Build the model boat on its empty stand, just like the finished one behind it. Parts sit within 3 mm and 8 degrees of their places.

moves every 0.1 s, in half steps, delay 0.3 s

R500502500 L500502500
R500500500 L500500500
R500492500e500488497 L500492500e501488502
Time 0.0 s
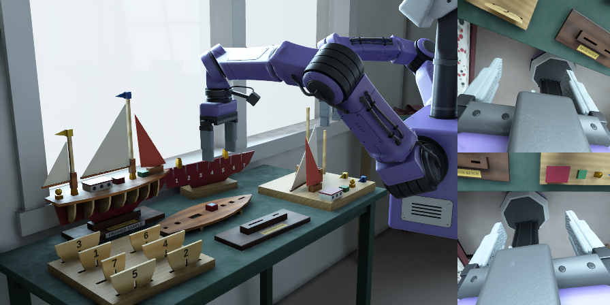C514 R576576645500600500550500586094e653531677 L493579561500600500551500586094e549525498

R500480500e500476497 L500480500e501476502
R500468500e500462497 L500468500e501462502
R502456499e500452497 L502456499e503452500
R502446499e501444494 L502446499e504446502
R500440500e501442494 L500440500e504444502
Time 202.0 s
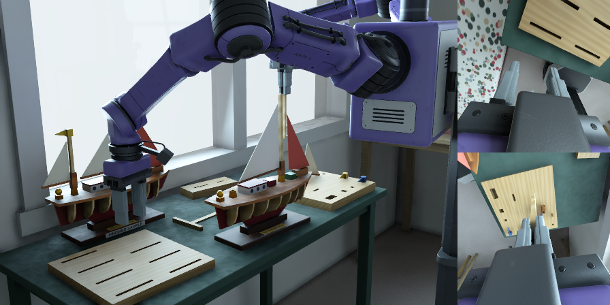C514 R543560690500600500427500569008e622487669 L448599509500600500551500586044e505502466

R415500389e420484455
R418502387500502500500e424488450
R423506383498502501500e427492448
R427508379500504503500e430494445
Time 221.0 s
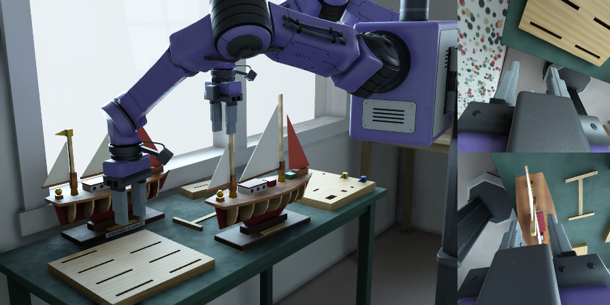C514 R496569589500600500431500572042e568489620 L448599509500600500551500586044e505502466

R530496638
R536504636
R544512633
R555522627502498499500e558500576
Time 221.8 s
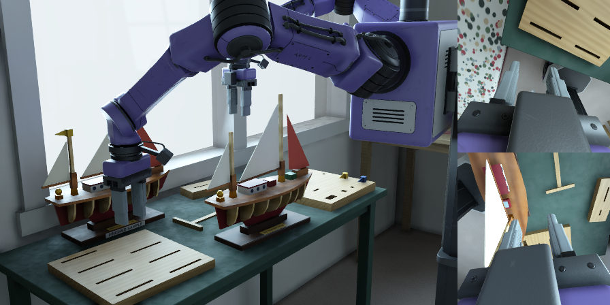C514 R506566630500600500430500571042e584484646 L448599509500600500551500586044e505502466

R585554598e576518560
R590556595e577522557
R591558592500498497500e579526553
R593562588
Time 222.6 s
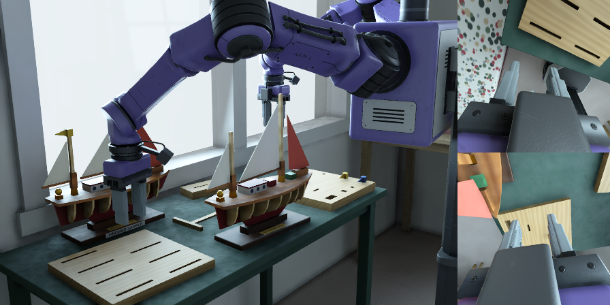C514 R536583666500600500428500570042e609490667 L448599509500600500551500586044e505502466

R598568576502498499500e583544527
R598570576
R600570575502498499500
R600570575
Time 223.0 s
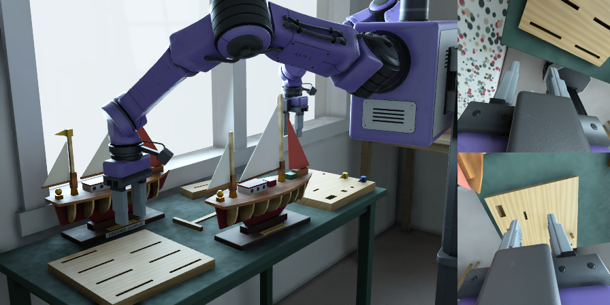C514 R552594680500600499428500569042e622496673 L448599509500600500551500586044e505502466

R598570576500498500500
R598570576e568550503
R597570574500498500500e566552500
R600570575
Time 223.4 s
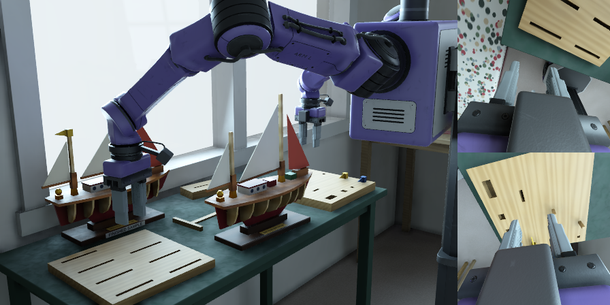C514 R569606693500600500427500568042e635504677 L448599509500600500551500586044e505502466

R600570575502498499500
R599570573
R595568571
R580560562
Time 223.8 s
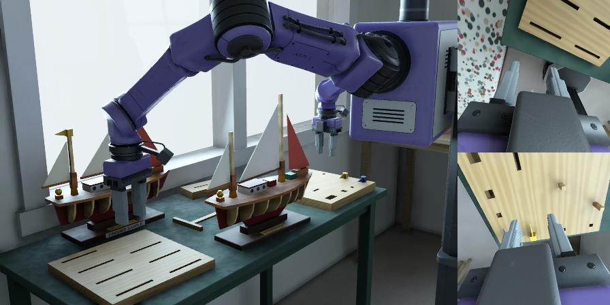C514 R586617705500600499426500567042e646512677 L448599509500600500551500586044e505502466

R562548548503498500500
R536528530
hold
R504504505
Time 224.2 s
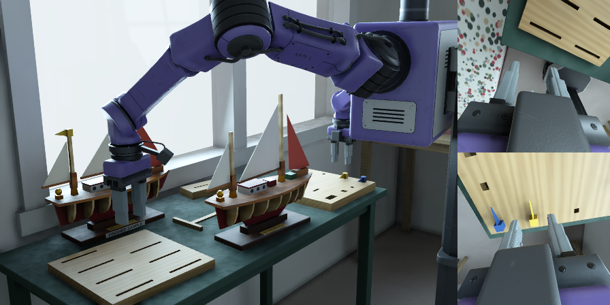C514 R600627715500600499426501567042e650518677 L448599509500600500551500586044e505502466

R500504500
hold
hold
R500516500
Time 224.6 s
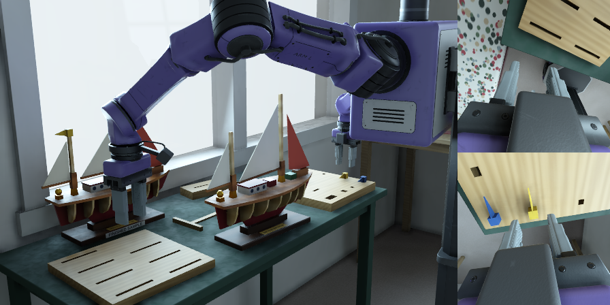C514 R604630719500600500425500566042e650520677 L448599509500600500551500586044e505502466

R499530498
R497548500500502500500
R498558501
R498554501
R500544500
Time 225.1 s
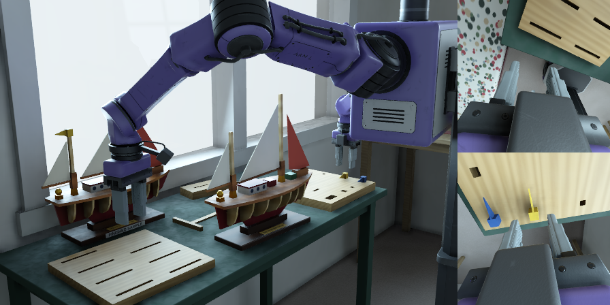C514 R604632719500600500425500566042e648520677 L448599509500600500551500586044e505502466

R500526500
hold
hold
R500504500500500500460
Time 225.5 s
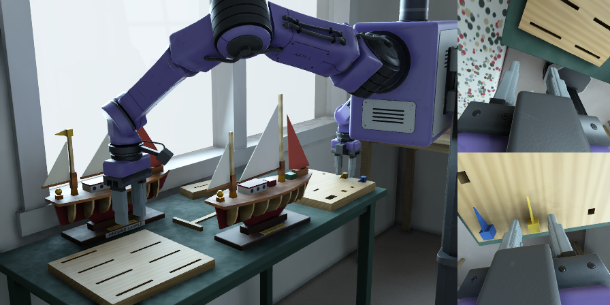C514 R604640719500600500426500567042e642523678 L448599509500600500551500586044e505502466

R500504500500500500460
R500504500498500501460
hold
R501502502
R500502503500500500465
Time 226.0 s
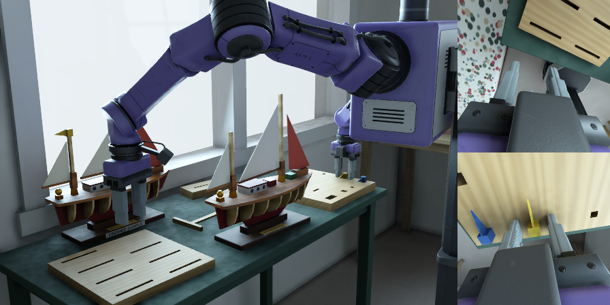C514 R604642719500600500426500567042e641524678 L448599509500600500551500586044e505502466

hold
R498502501
hold
hold
R500480500
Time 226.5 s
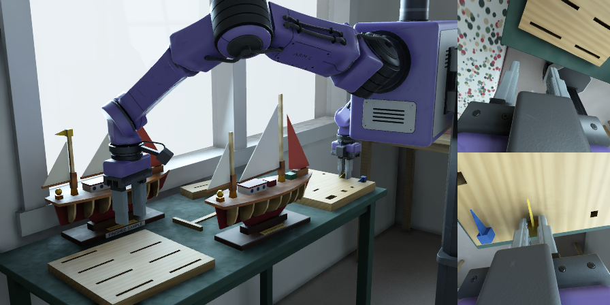C514 R604642719500600500426500567015e641524678 L448599509500600500551500586044e505502466

R499460498
R483442488e542470493
R462438471e537470492
R439434453
R422430441
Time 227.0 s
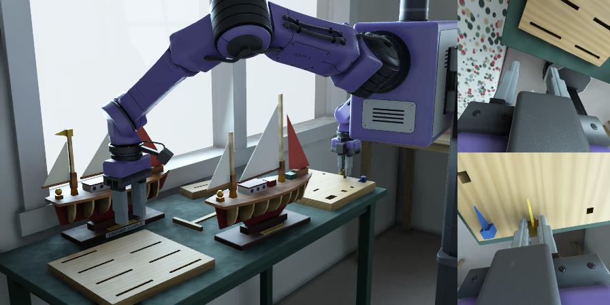C514 R604639719500600500426500567015e643523678 L448599509500600500551500586044e505502466

R410428433499502498500
R408426429
R408426429
R408424429500502500500e468454497
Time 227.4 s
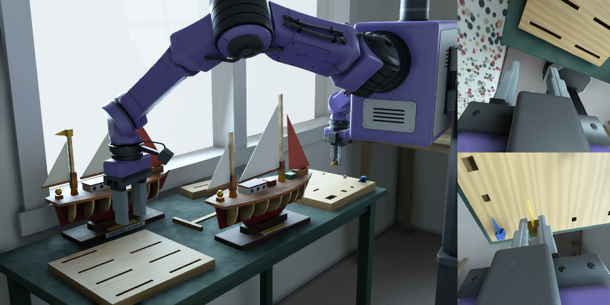C514 R594626711499600500426499567015e647517677 L448599509500600500551500586044e505502466

R408424429
R407424428
R407424428498502501500
R407424428
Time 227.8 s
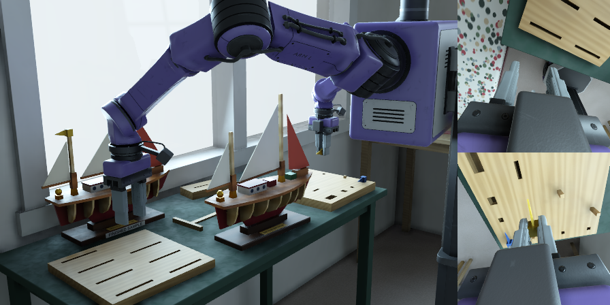C514 R580615701500600500427500568015e642509677 L448599509500600500551500586044e505502466

R407424428e439450483
R408426427500502500500e437452480
R409428424e436452476
R410430423500502500500e432454471
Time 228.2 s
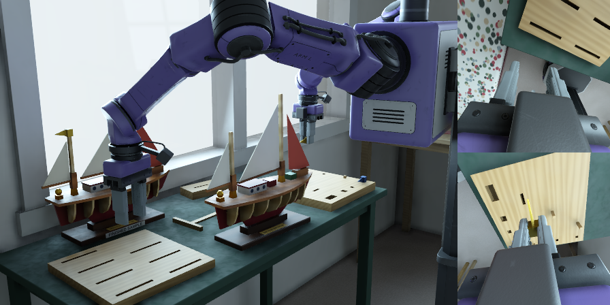C514 R563600687500600500428500569015e633501676 L448599509500600500551500586044e506502466

R411430420e432456467
R413432416498502501500e432458464
R412434411498502501500e431460460
R415438409
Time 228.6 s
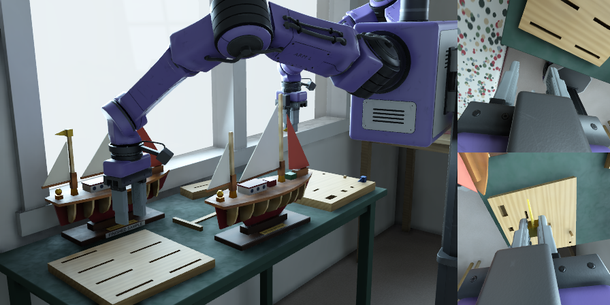C514 R547587675500600501428500570015e622493672 L448599509500600500551500586044e506502466

R417442405
R419446401500502500500
R422450396
R426454390e435480442
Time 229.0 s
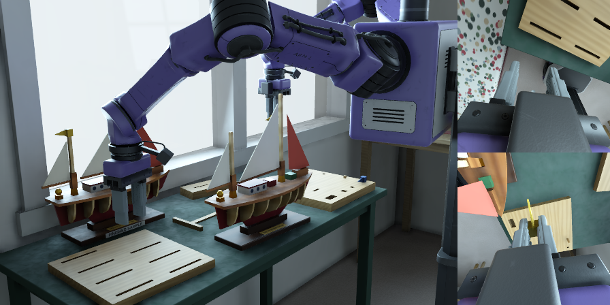C514 R533576660500600500429500570015e610486665 L448599509500600500551500586044e505502466

R432462386498502501500
R436470380
R443478377498502501500
R449486371
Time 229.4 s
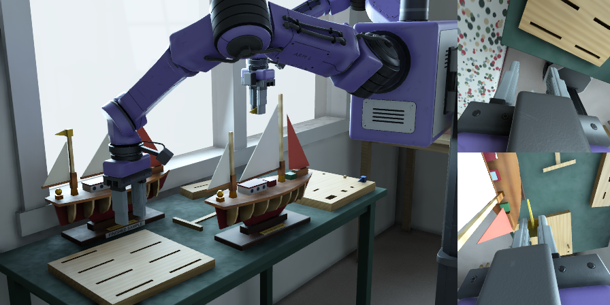C514 R519567642500600501430500571015e597481655 L448599509500600500551500586044e505502466

R453492367e447496427
R458496366e447504427
R459496368
R463498372
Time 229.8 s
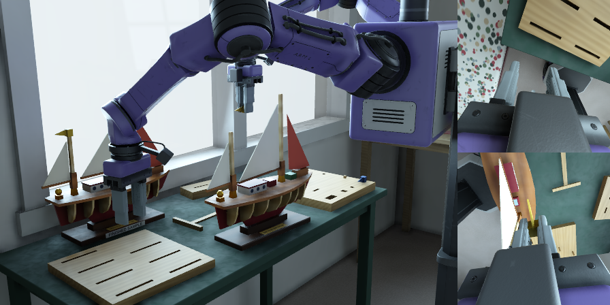C514 R510563621500600500430500572015e587479644 L448599509500600500551500586044e506502466

R467500392
R474502414
R484504449
hold
